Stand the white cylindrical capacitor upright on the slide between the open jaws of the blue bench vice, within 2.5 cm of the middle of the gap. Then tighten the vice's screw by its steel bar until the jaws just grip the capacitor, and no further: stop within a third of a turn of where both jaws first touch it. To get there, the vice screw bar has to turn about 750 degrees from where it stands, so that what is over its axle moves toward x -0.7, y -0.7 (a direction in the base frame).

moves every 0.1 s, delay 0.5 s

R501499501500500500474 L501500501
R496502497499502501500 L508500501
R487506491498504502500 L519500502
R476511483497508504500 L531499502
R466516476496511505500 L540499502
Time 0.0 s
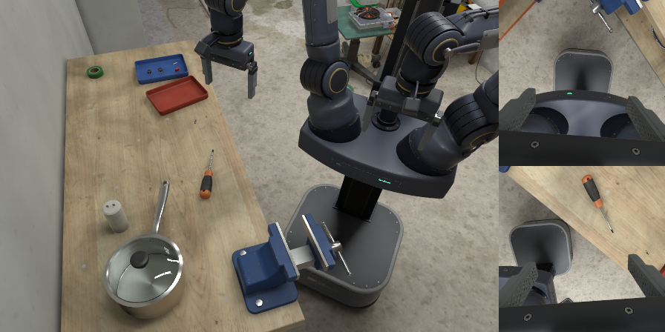C548 R488641436500600500411500546110e540577495 L578640392500600500411500546110e654576410

R461518472495513506500 L544499502
R458519471494514507500 L545500503
R458519471494513507500 L545500503
R458519471494513507500 L545500503
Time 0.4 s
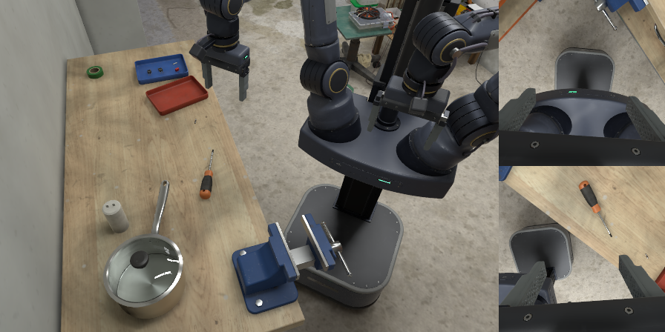C548 R483644432497600498414499552084e536577492 L585640393500600500411500546110e661576412

R457519471494514507500 L545499503
R458519472494514507500 L544499503
R457519471494514507500 L546499503
R458518471494513507500 L545500503
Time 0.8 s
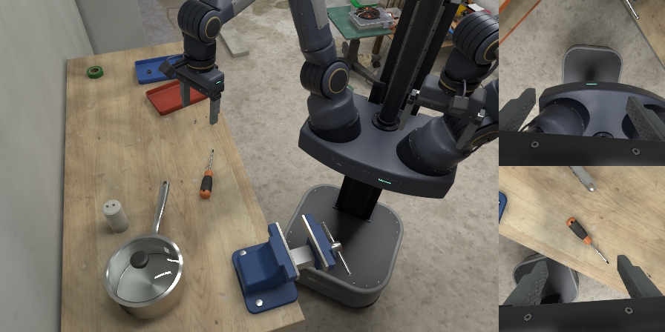C548 R466652420488599492426497567084e523580483 L603640394500600500411500546110e678581417

R457520472494513507500 L541500503e530524514
R459522474495512507500 L533500503
R461526475495511507500 L522500502
R465529478496510506500 L510499501
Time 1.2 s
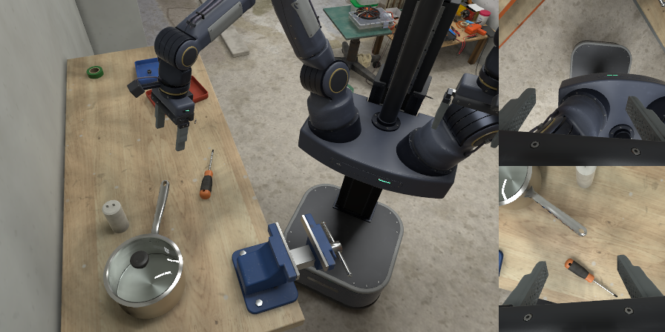C548 R448661407477597488441496581084e511586472 L622640395500600500411500546110e694590425

R468533482496508504500
R472538485497506503500
R478536490498504502500
R486529494499502502500
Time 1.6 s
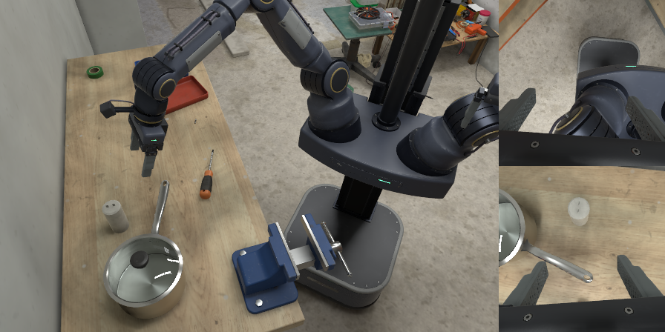C548 R430670396466593486457498590084e501594460 L636640396500600500411500546110e704598430

R492518498
hold
R500500501
hold
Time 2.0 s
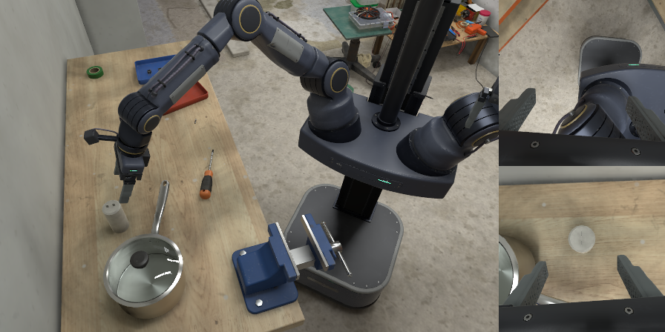C548 R418686389461591486465500594084e493605450 L636640396500600500411500546110e704599430

hold
hold
hold
R501498501 L501499501
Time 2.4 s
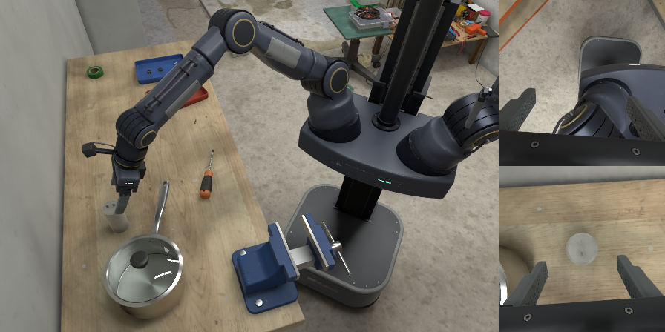C548 R416691388460591486466500594084e491608448 L636640396500600500411500546110e704599430

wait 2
R501500500
R498506500e495507500
R494514499
R491521498 L501500501
R490523497
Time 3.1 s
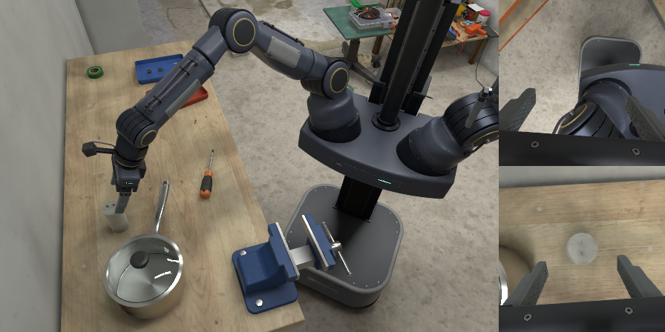C548 R416690388460591486466500594084e491608448 L636640396500600500411500546110e704598430

R491522497
R492520498
R492517498
R493514499
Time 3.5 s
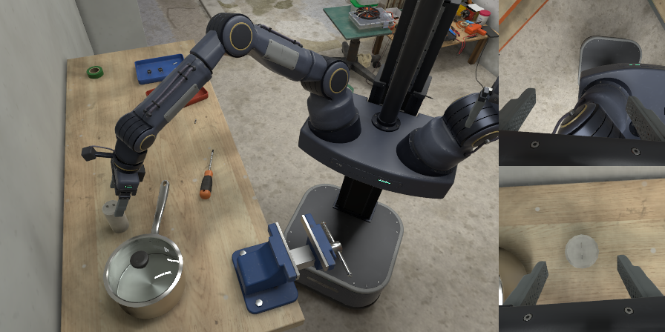C548 R414696387460591486466500594084e489613447 L636640396500600500411500546110e704599430

R497509499
hold
hold
hold
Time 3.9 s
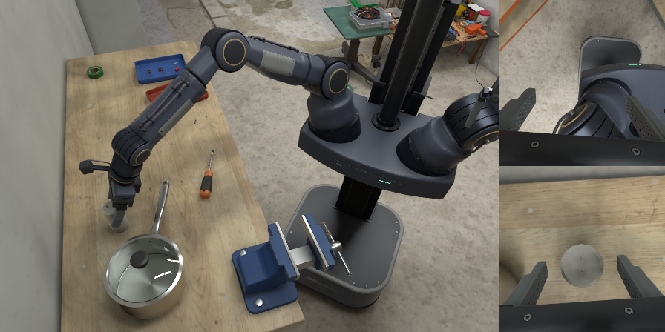C548 R410705386460591486466500594084e486620444 L636640396500600500411500546110e704599430

R500498501500500500460
R500499501500500500460
R501499500500500500460
R501499500
R501499501500500500460
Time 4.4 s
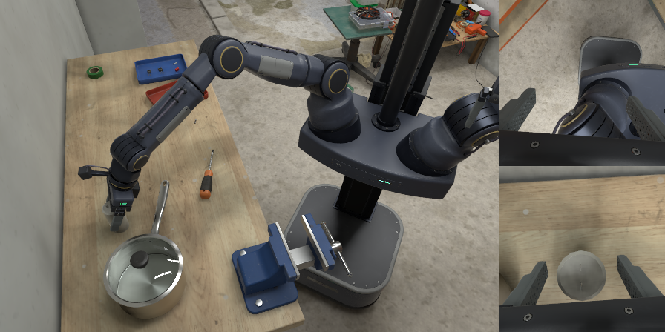C548 R409707386460591486466500594084e485622443 L636640396500600500411500546110e704599430

R501499501500500500460
R501499501500500500460
R501499500500500500490
R501499500500500500490
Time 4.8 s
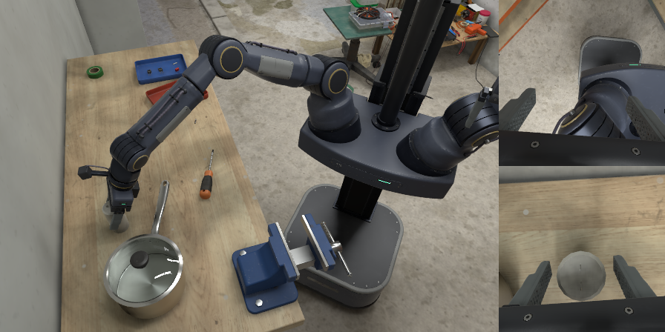C548 R409707386460591486466500594060e485622443 L636640396500600500411500546110e704599430

R501499500500500500490
R502493501
R505482503
R510467504
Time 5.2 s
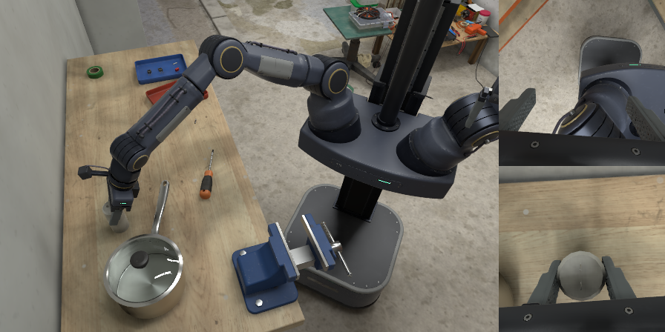C548 R409707386460591486466500594047e485622443 L636640396500600500411500546110e704599430

R514455506
R516448506
R518446505
R522449504
R528452501
R536460497500499500500e521473514
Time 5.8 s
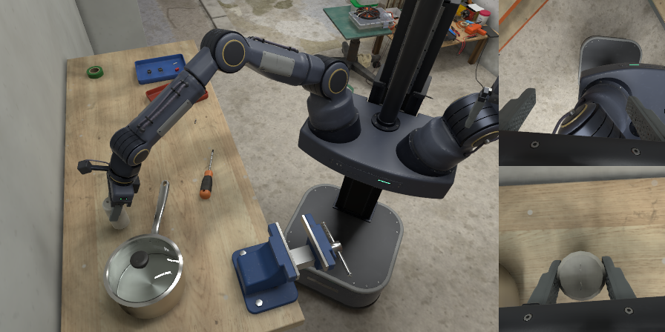C548 R412698387460591486466500594047e488614446 L636640396500600500411500546110e704599430

R543470493e521476512
R549481489500499500500
R552491485
R553498484500499500500
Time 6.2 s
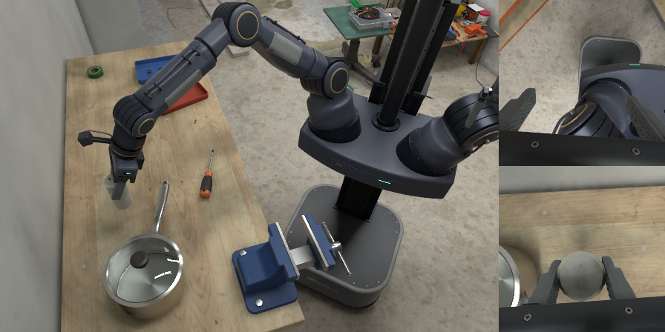C548 R420677389460591486466500594047e497601452 L636640396500600500411500546110e704599430

R554501483
R552502484500499500500
R553502483
R552502484500498499500
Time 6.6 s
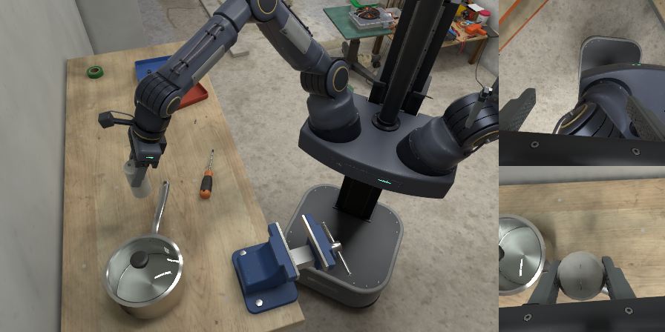C548 R438666385460590485464500593047e506591456 L636640396500600500411500546110e704599430

R552502484
R552502484500499500500
R553502483500499500500e509498489
R552502483
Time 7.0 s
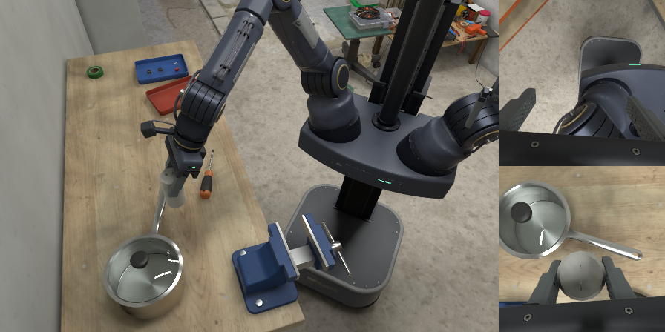C548 R461667378460590485463500593047e513587454 L636640396500600500411500546110e704599430

R551502484500499500500
R553502484
R554503484500498500500
R553502483
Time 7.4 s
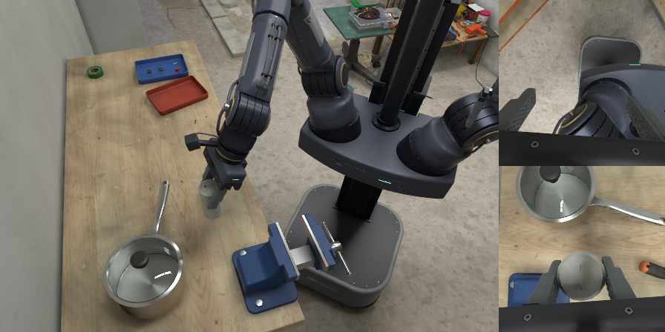C548 R483668370460590484462500592047e518585451 L636640396500600500411500546110e704599430

R552502484
R545501486499499499500
R536501489
R523500493500499500500
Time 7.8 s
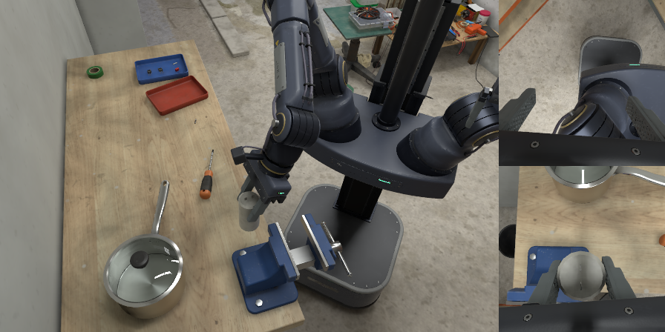C548 R505669363461590484460499592047e524585444 L636640396500600500411500546110e704598430

R511500498
hold
hold
hold
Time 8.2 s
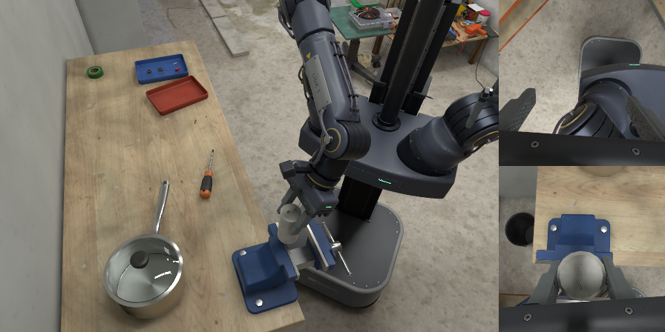C548 R525670356461590482459500591047e531586436 L637640396500600500411500546110e704598430

hold
R499499502
hold
hold
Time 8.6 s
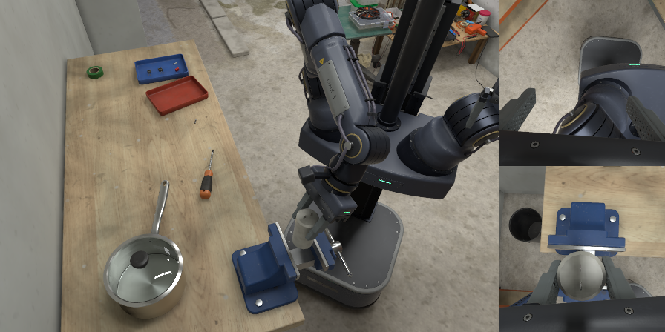C548 R530671355461590482458500591047e532587434 L637640396500600500411500546110e704598430

R499499501
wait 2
R500508502
R500517503
R500523503
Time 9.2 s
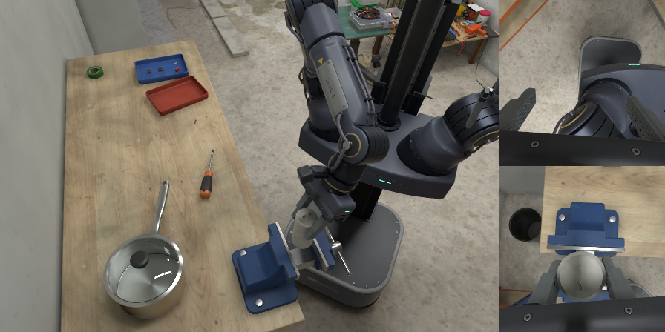C548 R529671355461590482458500591047e532587435 L637640396500600500411500546110e704598430

R500524502e498507490
R500525501e498508489
R500525501e499508489
R500520501499500500500
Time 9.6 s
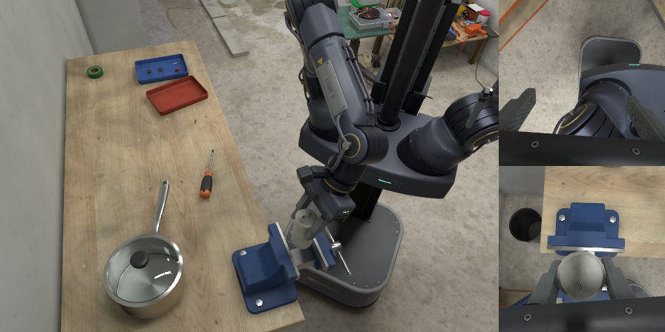C548 R529673355461591482458500591047e532587433 L637640396500600500411500546110e704598430

R500516502
R500513502
R500510501
R500505501
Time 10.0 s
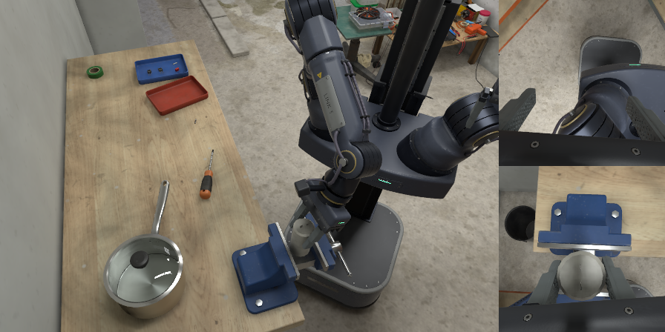C548 R529684355461590483458500591047e531590429 L637640396500600500411500546110e704599430

hold
hold
R501502502500500500520
hold
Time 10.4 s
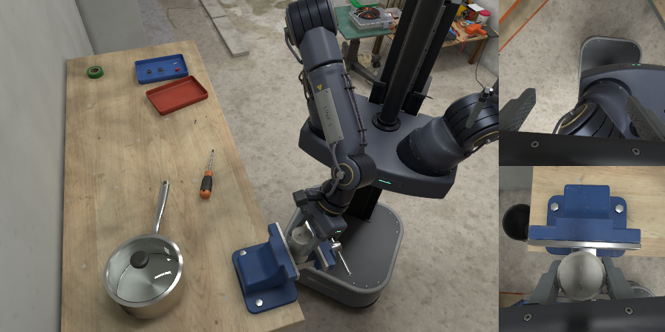C548 R529691356461590482458500591047e532592426 L637640396500600500411500546110e704599430

hold
R500502501
hold
hold
hold
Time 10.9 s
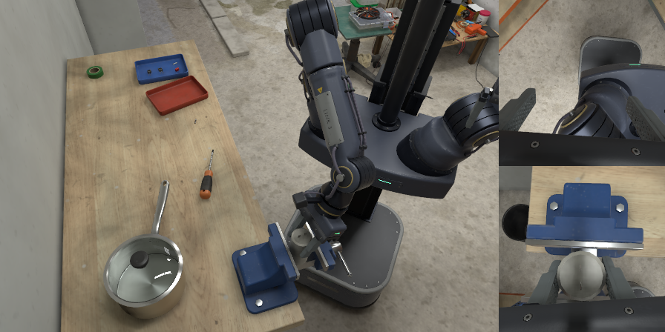C548 R529692355461590482458500591047e532592426 L637640396500600500411500546110e704599430

hold
R502495502
R505488504
R508479505
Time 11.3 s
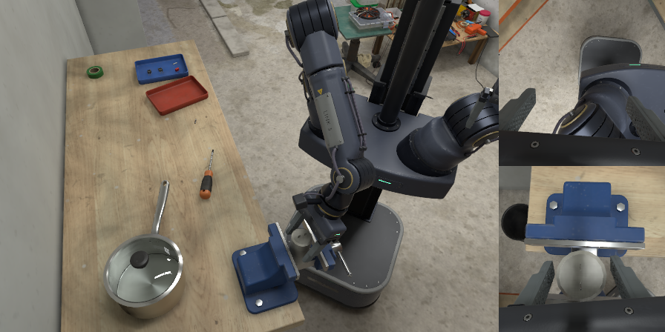C548 R529692355461590482458500591067e532592426 L637640396500600500411500546110e704599430

R511471507
R511471506
R510476505
R507484504
R503492503
hold
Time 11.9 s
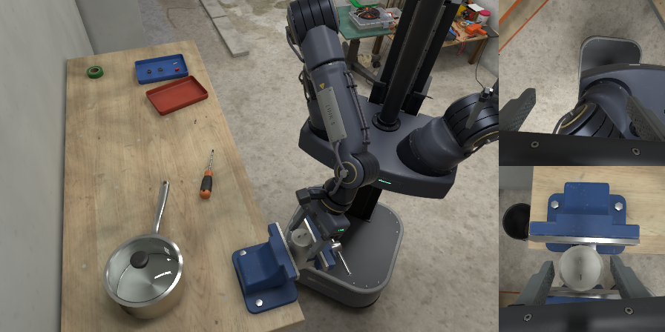C548 R532686357461590482458500591067e533589430 L637640396500600500411500546110e704599430

hold
R504501505498501506460
R509503510496503512460
R515504513494503516460
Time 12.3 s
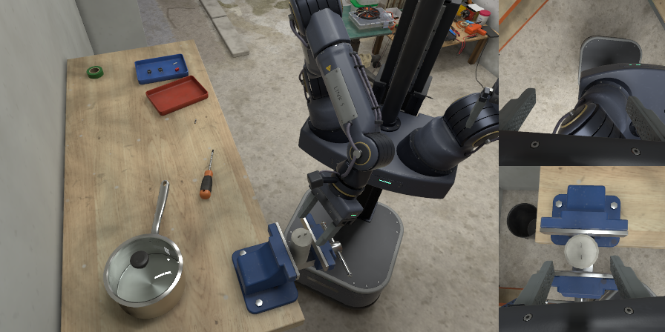C548 R535678358461590482458500591067e534587433 L637640396500600500411500546110e704599430

R515503514493504517500
R516503515493504518460
R516504515493504518460e533505487
R516507515493504518472e536509484
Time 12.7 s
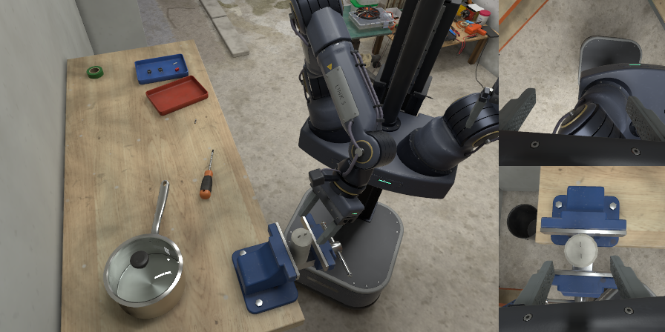C548 R536678359456588481459499591067e538586433 L636640396500600500411500546110e704599430

R515511516493504517500
R512519516495503514500
R508529516496502511500
R502536513
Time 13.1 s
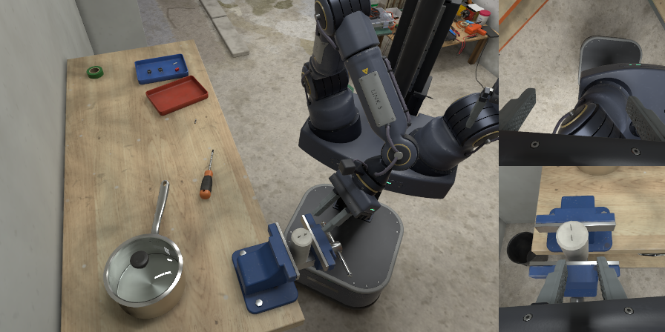C548 R543680365435572476465499594027e552587429 L637640396500600500411500546110e704599430

R498541512499501502500
R496545514
R495549515
R497553507e514538473
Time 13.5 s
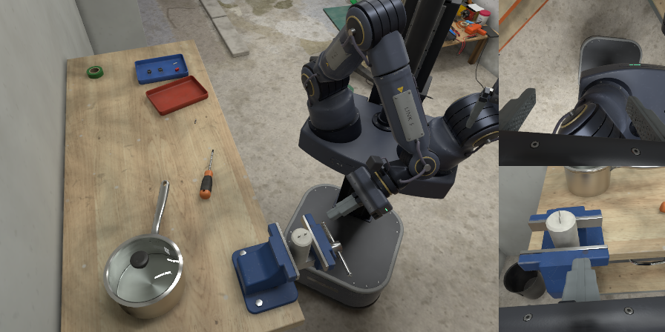C548 R549686371419553474469500595000e568593421 L637640396500600500411500546110e704599430

R501554495
R507549478
R511539465
R514520453
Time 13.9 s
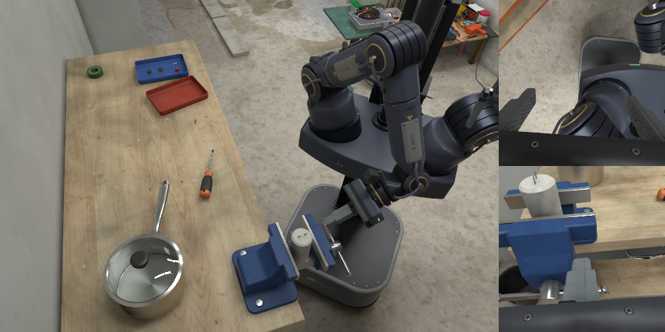C548 R548704376417549474470500596000e576605412 L637640396500600500411500546110e704599430

R515501449
R513479451
R511463458
R505450475e488472509
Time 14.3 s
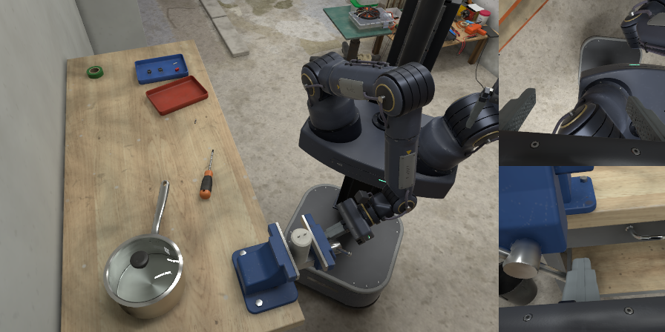C548 R549724371416549474471500596000e581623402 L637640396500600500411500546110e704599430

R500443493e485462515
R493445514 L499499502
R488452529
R484468544
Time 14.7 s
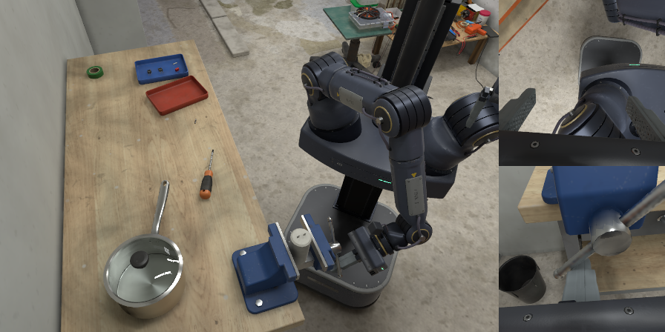C548 R555723353417549475471500596000e580625400 L637640396500600500411500546110e704599430

R482487551
R483509551
R484525548
R489541534
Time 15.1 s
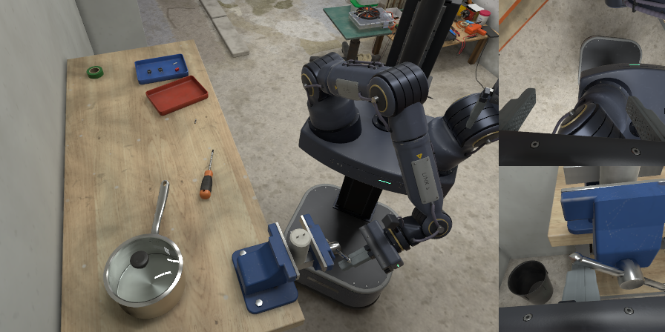C548 R555703353417550474470500595000e574609408 L637640396500600500411500546110e704599430

R495551518e513537475 L500500501
R501553497
R507551480
R512537463 L499499501
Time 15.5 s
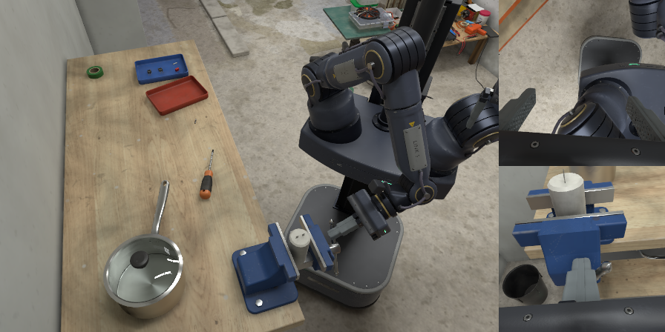C548 R548701371418549473469501595000e573602413 L637640396500600500411500546110e704599430

R515520452
R515497450
R513479452
R510461461
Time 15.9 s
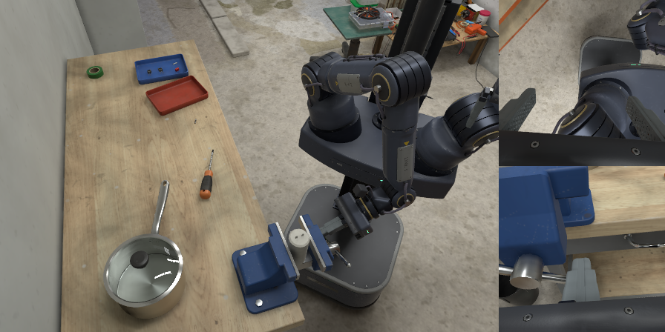C548 R547720374417549474470501595000e579619403 L637640396500600500411500546110e704599430

R505450476e488473509
R499443496
R493444514
R488455531
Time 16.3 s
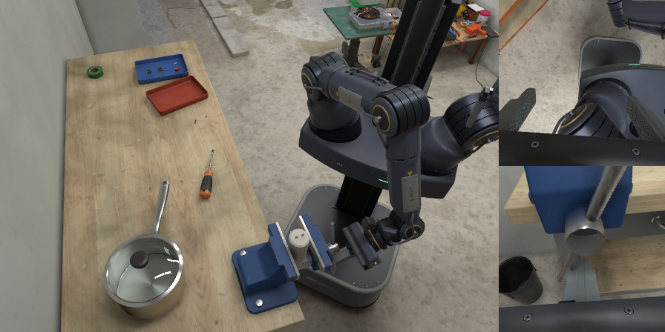C548 R553725356417549475471500596000e579627400 L637640396500600500411500546110e704599430

R484471545
R482492551
R482508551
R485518543
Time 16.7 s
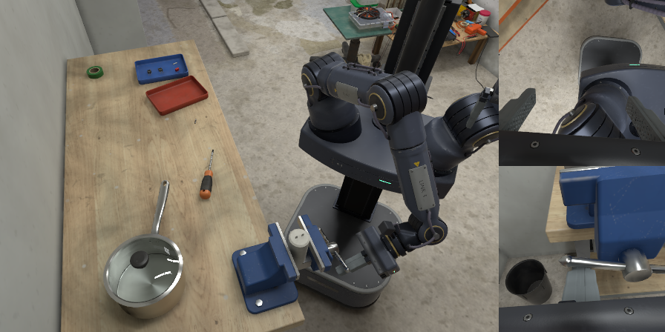C548 R554706350417550474470500596000e574612406 L637640396500600500411500546110e704598430

R491521529e502508493
R496515514
R499507506
hold
